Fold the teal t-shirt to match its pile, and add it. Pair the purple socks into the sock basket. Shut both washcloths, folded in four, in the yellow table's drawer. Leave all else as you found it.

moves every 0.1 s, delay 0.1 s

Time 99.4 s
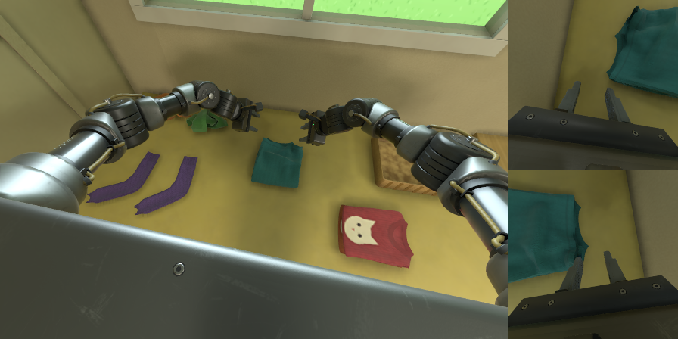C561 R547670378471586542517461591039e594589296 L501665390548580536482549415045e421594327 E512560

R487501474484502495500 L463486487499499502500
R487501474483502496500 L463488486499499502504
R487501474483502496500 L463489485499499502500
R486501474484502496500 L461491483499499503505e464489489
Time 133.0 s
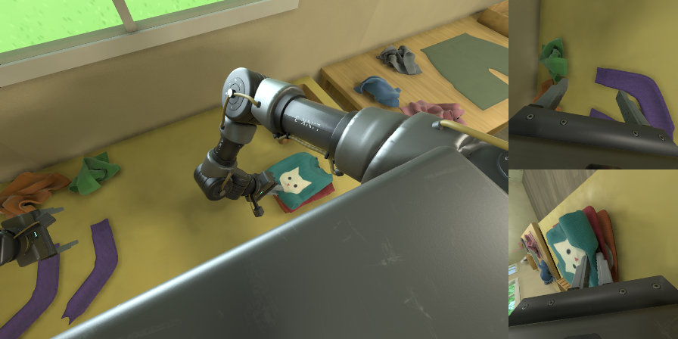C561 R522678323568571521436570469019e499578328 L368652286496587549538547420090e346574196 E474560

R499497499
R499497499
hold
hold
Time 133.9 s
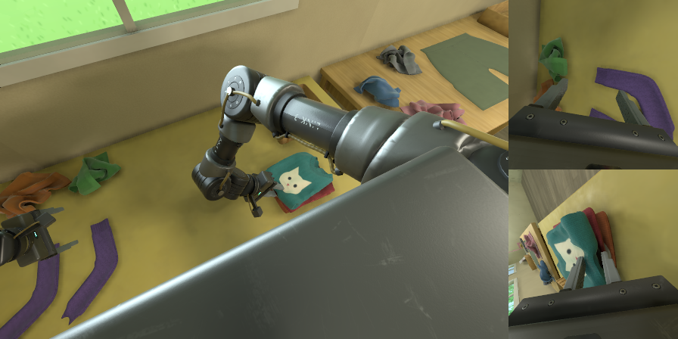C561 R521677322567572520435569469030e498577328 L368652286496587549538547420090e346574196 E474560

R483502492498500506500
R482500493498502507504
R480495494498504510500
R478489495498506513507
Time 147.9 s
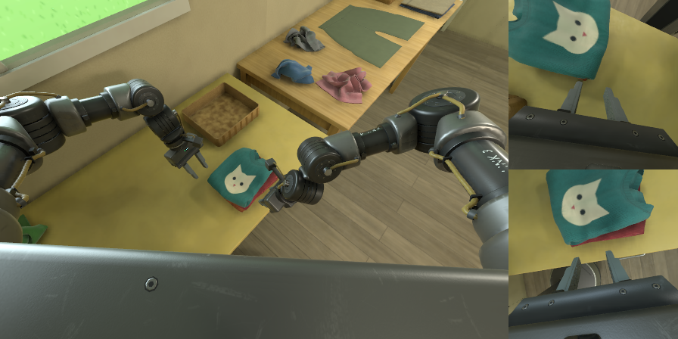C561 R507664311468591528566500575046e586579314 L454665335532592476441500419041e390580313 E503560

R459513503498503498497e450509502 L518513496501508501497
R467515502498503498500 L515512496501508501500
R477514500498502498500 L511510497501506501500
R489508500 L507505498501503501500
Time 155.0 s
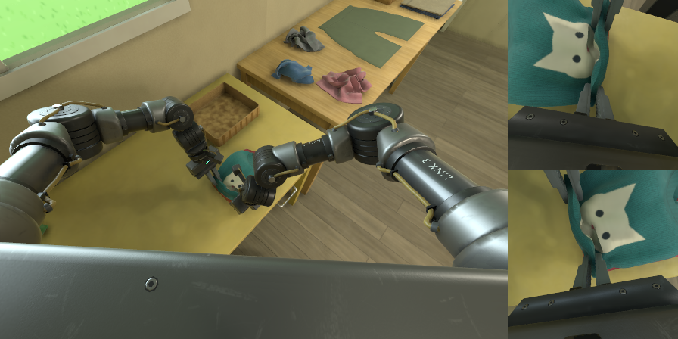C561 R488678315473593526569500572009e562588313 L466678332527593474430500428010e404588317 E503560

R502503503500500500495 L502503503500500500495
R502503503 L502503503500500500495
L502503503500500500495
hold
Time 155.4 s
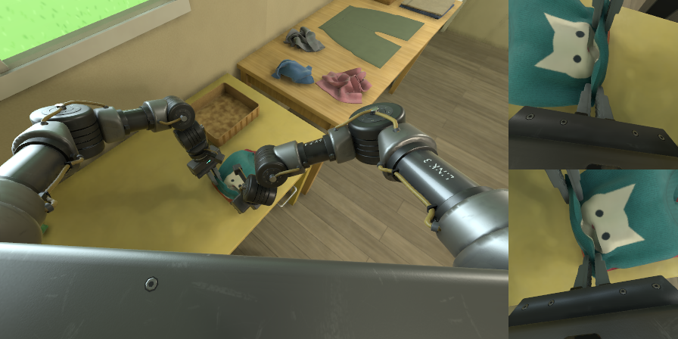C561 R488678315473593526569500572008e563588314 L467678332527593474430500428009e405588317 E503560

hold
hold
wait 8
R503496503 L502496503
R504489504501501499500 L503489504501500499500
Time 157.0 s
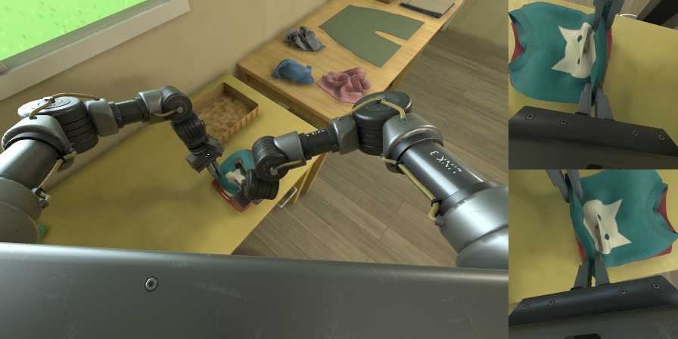C561 R490669317475593528570497572008e562582315 L468669334529593476430503428008e403584317 E503560

R509469508502500498500e500473508 L509468510502500498500
R510469510502500497500e500474507 L510469511502500498500
R510469511502500497500e501474506 L510470512502500497500e500475508
R511470510502500497500e503474506 L511470512503500497500e501473509
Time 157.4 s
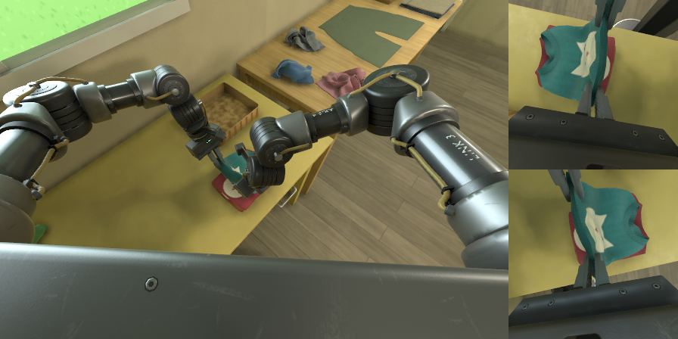C561 R493656320478593531569492572008e563571318 L472656338532592479431507428008e402577320 E503560

R512471511503500498500e505473505 L511470513503500498500
R513472512503500498500 L513471513502500498500
R514472513502500498500 L514471515502500498500
R514472514502500497500 L515472516503500497500
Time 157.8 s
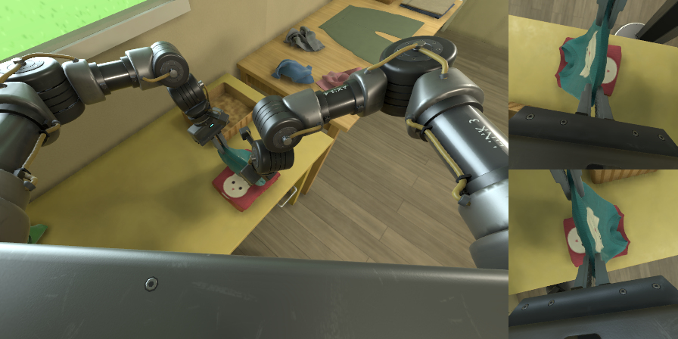C561 R499644325481592534569488571008e565560321 L477644344535592482431512429008e403568323 E503560

R514473515503500497500e505463502 L515473516503500497500e508476507
R514473515503500497500e505460502 L515473517503500497500e510474508
R515473515503500497500e509466499 L515473518503500498500
R517476515502500498500e515476498 L516475517503500498500
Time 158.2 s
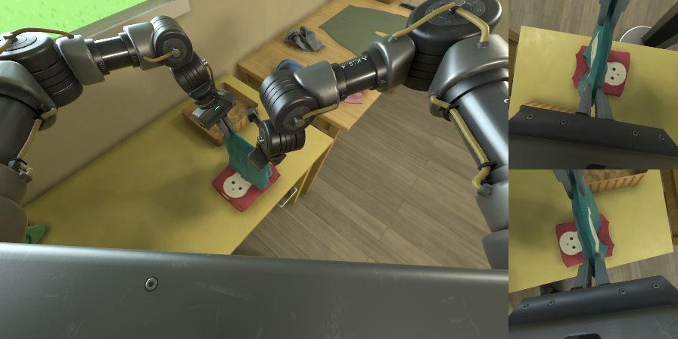C561 R504633331484591538569482571008e568547321 L483633351538591486432518429008e407559326 E503560

R518478518502500498500 L518477519503500497500
R519480520503500497500 L520480521503500497500
R521484522503500497500 L522484523503500497500
R522489523503500497500 L523489524503500497500
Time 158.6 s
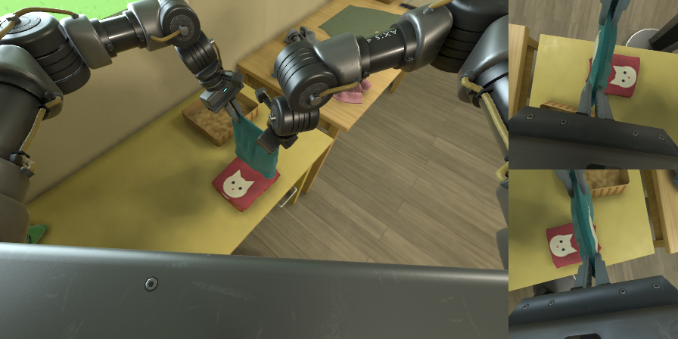C561 R512624338488590541568478570008e574538320 L491624358542590489432522430008e413553328 E503560

R524492524503500498500 L523493525503500498500
R524494525503500498500 L524494526503500498500
R524497525502500498500 L524496525
R525498525502500498500 L524497525502500498500
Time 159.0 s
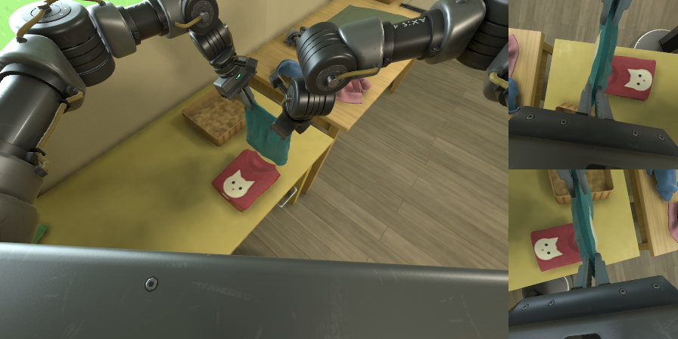C561 R521621348490589544567473569008e583536318 L500621368544589492433527431008e426550330 E503560

R524498525502500498500 L524498525502500498500
R523498524e518499495 L523499525503500498500
R519498520501500499500e513498496 L519499521
R515498515502500499500 L514499515
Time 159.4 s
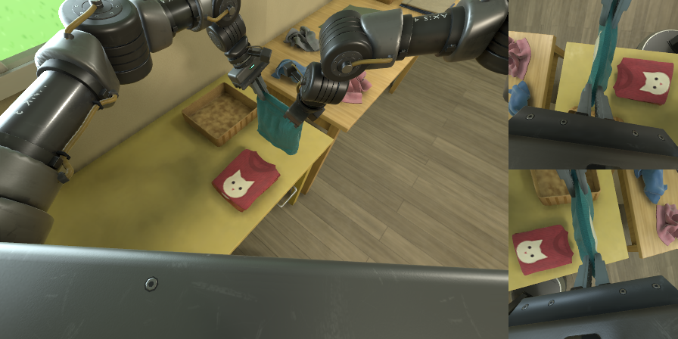C561 R531620358492589546566470569008e591536316 L510620378546588493433530432008e444549329 E503560

R508500507 L507499508501499499500
hold
L498500501
hold
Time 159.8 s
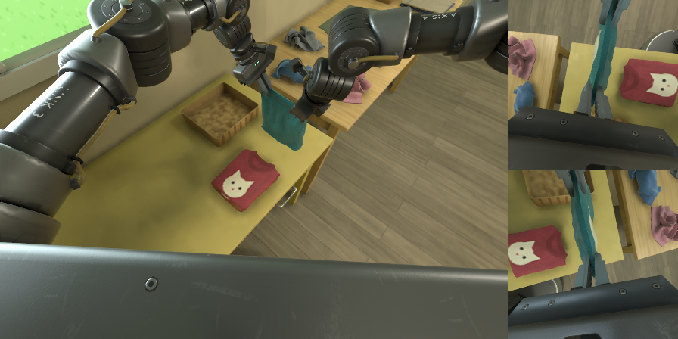C561 R534620361493588547566469568008e594536315 L512620381547588495434531432008e453549328 E503560

hold
hold
hold
R501499499 L501499500
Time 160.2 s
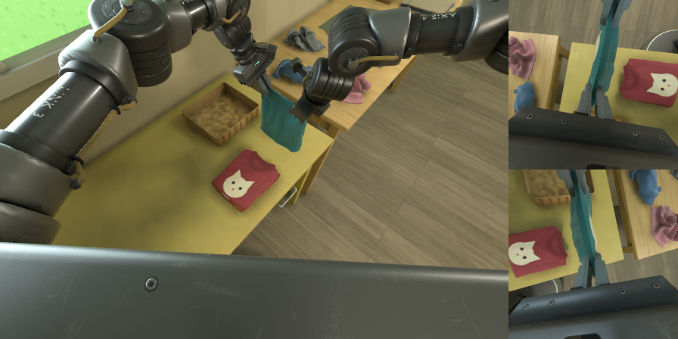C561 R534620361493588547566469568008e594536315 L513620381547588495434531432008e453549328 E503560

L501499500
hold
hold
hold
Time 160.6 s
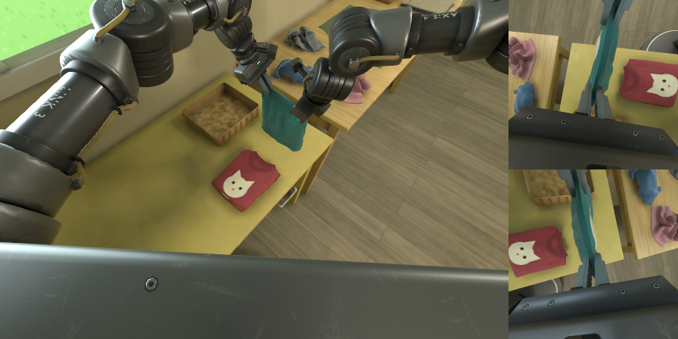C561 R534620360493588547566469568008e594536315 L513620381547588495434531432008e454549328 E503560

hold
hold
hold
hold
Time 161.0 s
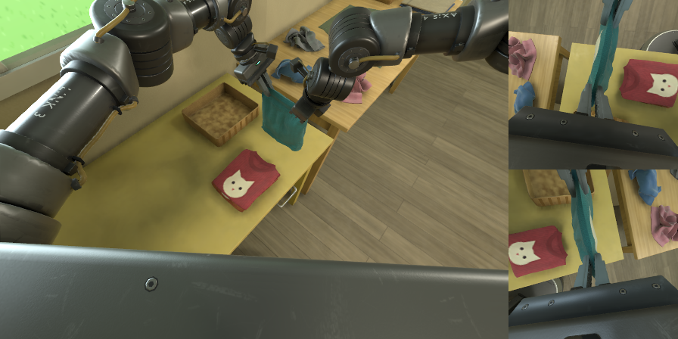C561 R534620360493588547566469568008e594536315 L513620381547588495434531432008e454549328 E503560

hold
hold
hold
hold
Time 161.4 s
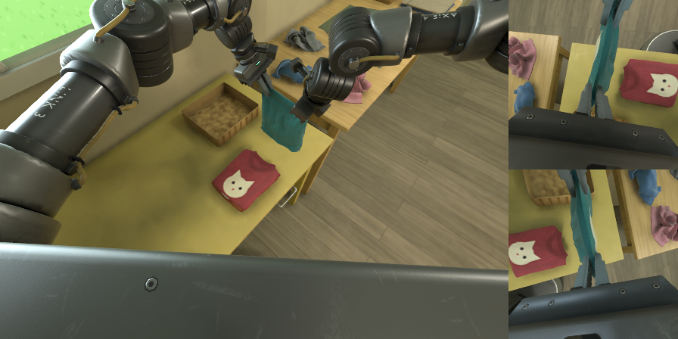C561 R534620360493588547566469568008e594536315 L513620381547588495434531432008e454549328 E503560

hold
hold
hold
hold
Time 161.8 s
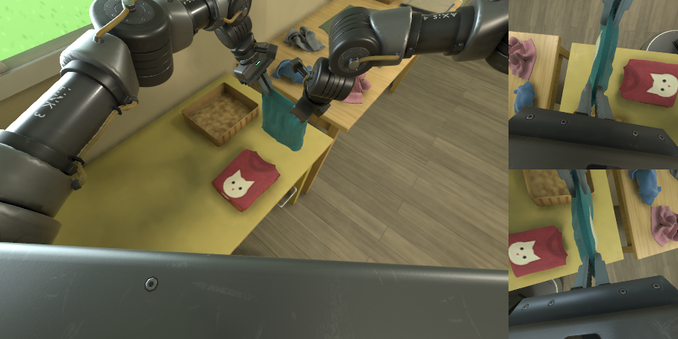C561 R534620360493588547566469568008e594536315 L513620381547588495434531432008e454549328 E503560

hold
hold
hold
hold
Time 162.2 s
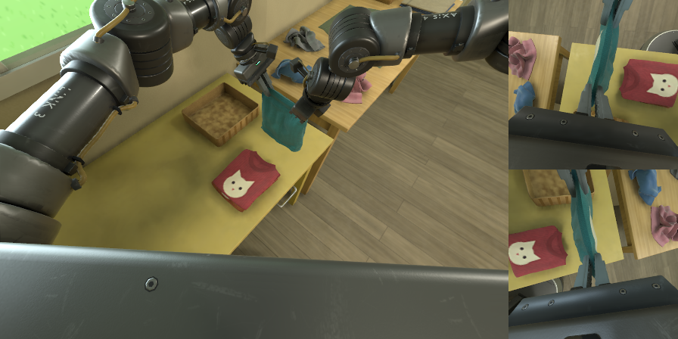C561 R534620360493588547566469568008e594536315 L513620381547588495434531432008e454549328 E503560

hold
hold
R500504500 L499504500
R500510500 L499510500
R500517500 L499517501
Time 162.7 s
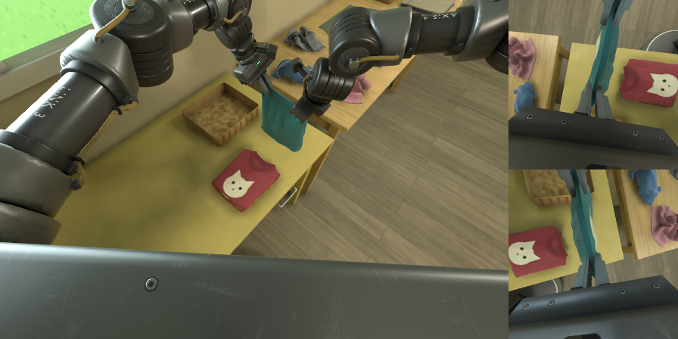C561 R534620360493588547566469568008e594536315 L513620381547588495434531432008e454549328 E503560

R499521501 L500521501
R499523500 L500523501
R499523500 L500523500
R498522497 L497523498
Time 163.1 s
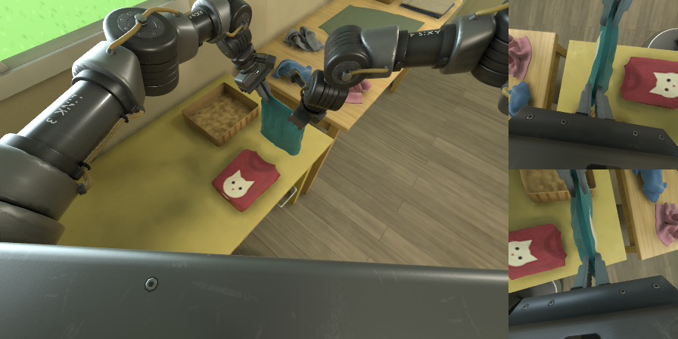C561 R534628361493588547566469568008e593543316 L513628381547588494434531432008e456554327 E503560

R495520495500500500500e494512503 L495521495
R491517490 L490518491
R487514487 L488514488
R485511484 L484511485500500500500
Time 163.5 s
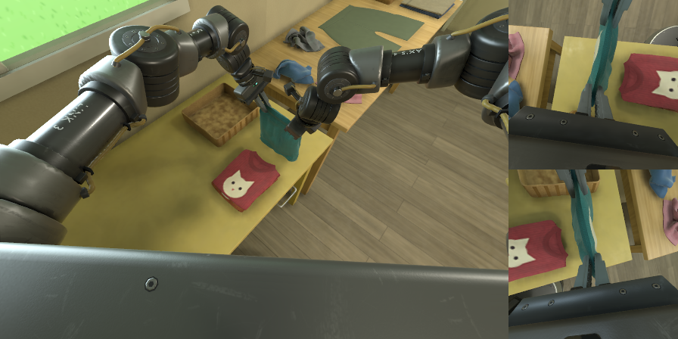C561 R532637359493588547566469568008e591548317 L511637379547588495434531432008e452560327 E503560

R485508484 L484507484
R485505483499500501500 L484504483499500501500
R485504482 L484503482
R484503482498500501500 L484503482499500501500
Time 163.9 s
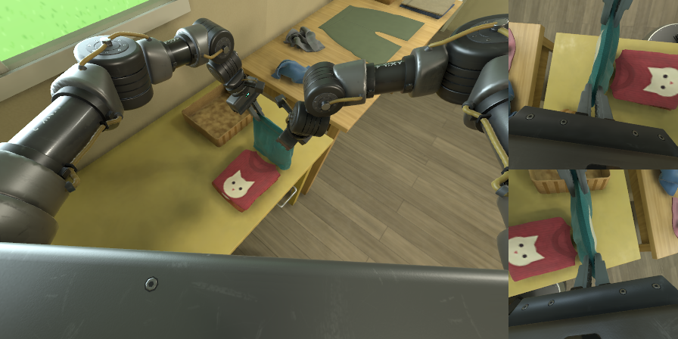C561 R526641353493588546566470568008e587552318 L505641373547588494434531431008e438563329 E503560

R483503482 L484503482499501501500
R483503483499500501500e484500504 L484503483498501501500
R483504482499500501500 L484505483498500501500
R485506483498500502500 L484506483498500502500
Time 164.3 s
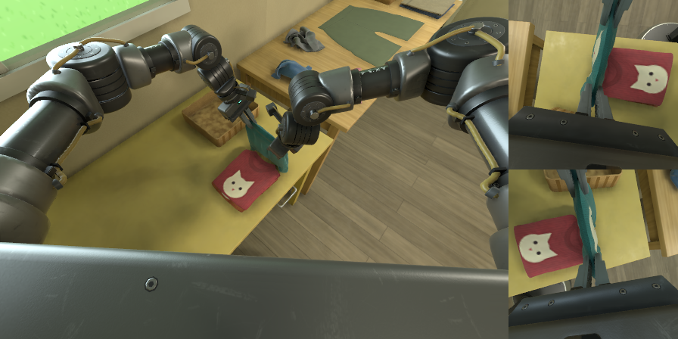C561 R519642346491589545567472569008e580553320 L498642366545589493433528431008e426565328 E503560

R485508483497500502500 L484508483498500502500
R485510483498500502500 L485510484498500502500
R485511484498500502500 L486511484498500502500
R486512485498500502500 L485511484498500502500
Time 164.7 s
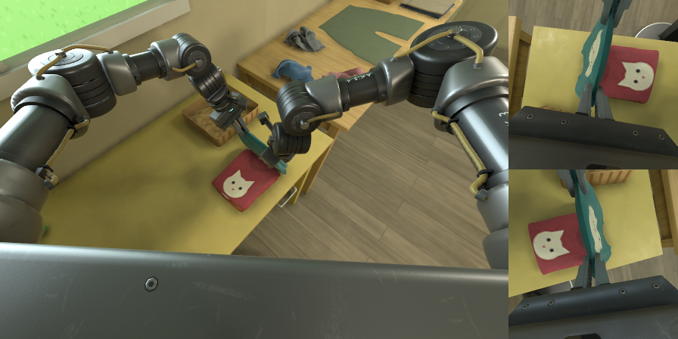C561 R513645339489590542568476569008e574556320 L492645360543590491433525430008e418567327 E503560

R486513485498500502500 L485513484498500502500
R487513485498500502500 L486513485498500502500
R487514485498500502500 L488514486498500502500
R488515486498500502500 L488515486497500502500
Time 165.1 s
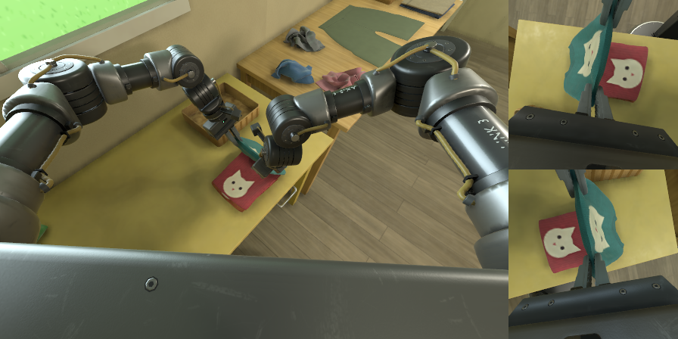C561 R507650333487591540568479570008e570561320 L486650354540591488432521430008e412570325 E503560

R488516486498500502500 L488516486497500502500
R488516486498500502500 L488516487498501502500
R488516486497500502500e493513498 L488517487498501502500
R489517487497499502500e494513497 L489517487498500502500
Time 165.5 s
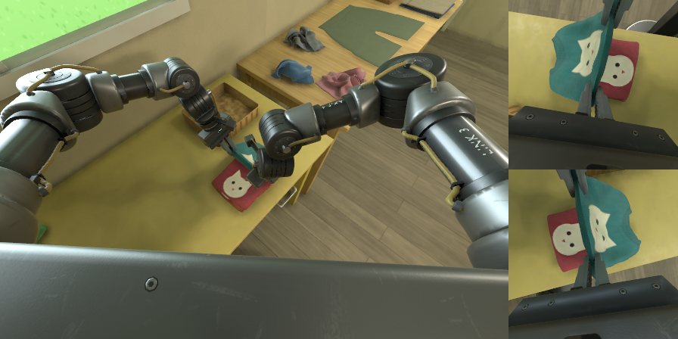C561 R502657327484591537569483570008e566567319 L481657348538591485431517429008e409574323 E503560

R490517488498499503500e497515496 L489517488497500503500
R490518488498500503500e497517496 L489518488497500503500
R490518488497500503500 L490518489497500503500
R490518489497500503500 L490518489498500503500
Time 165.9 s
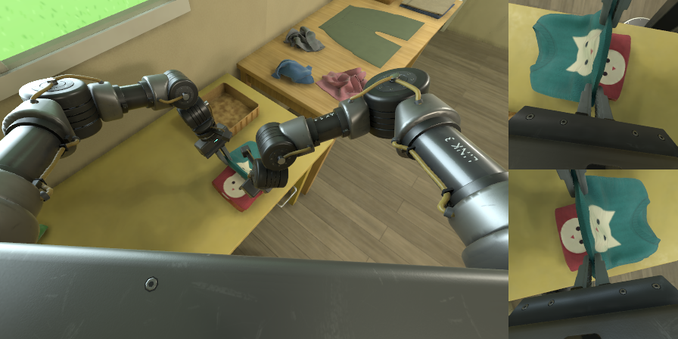C561 R497664323481592534569488571008e564573318 L476664343535592482431512429008e407577322 E503560

R490519489497500503500 L490519488497500503500
R490519488496500503500 L489519488496500503500
R490518489496500504500 L490518488496500504500
R491514491496500504500 L492515491496500504500
